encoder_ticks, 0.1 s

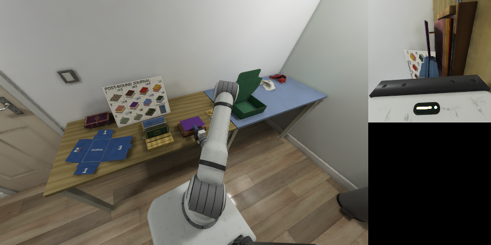R joints 44 61 136 141 99 80, 498 -228 77, 99 -9 -7, -7 0 -100, 1. Torso joints 506. Base. Camera -5 114 758, 61 -31 -72, -45 -89 0
2546,2739,3590,3654,3171,2953,1,506,0,0,2048

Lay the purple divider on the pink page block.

2546,2734,3592,3657,3152,2955,0,506,0,0,2048
